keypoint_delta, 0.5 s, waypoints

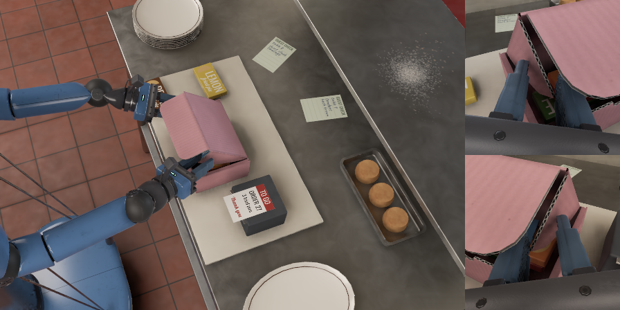R -29 1192 673, 66 26 71, 75 -19 -63, 31. L -94 1192 832, 97 25 -4, -9 20 -98, 31. Base. Camera 1327, 3 86 50, 100 -4 0

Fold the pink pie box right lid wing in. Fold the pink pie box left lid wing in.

R495520498493494509509487496 L496519498500497488503489509 B500500500
